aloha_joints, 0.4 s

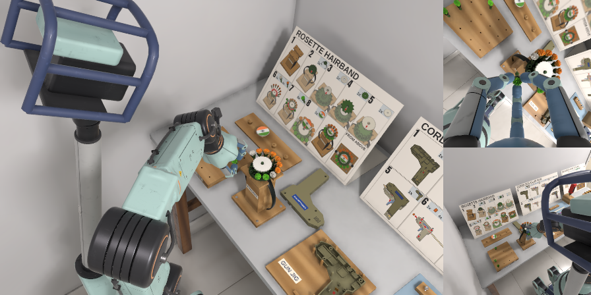R joints -40 -29 131 -29 45 121, 301 152 1020, 48 10 -87, 38 -92 11, 14, tips 0 -14 146, 13 8 146, -14 8 146. Torso joints 121. Base. Camera -145 -451 1959, 36 53 -76, 83 -56 0
[-0.698, -0.502, 2.284, -0.514, 0.784, 2.103, 0.10, 0.000, -0.014, 0.146, 0.013, 0.008, 0.146, -0.014, 0.008, 0.146, 0.121, 0.000, 0.000, 0.000]

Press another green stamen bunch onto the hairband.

[-0.483, -0.614, 2.378, -0.423, 0.638, 1.912, 0.00, 0.000, -0.012, 0.146, 0.010, 0.006, 0.144, -0.012, 0.006, 0.145, 0.121, 0.000, 0.000, 0.000]
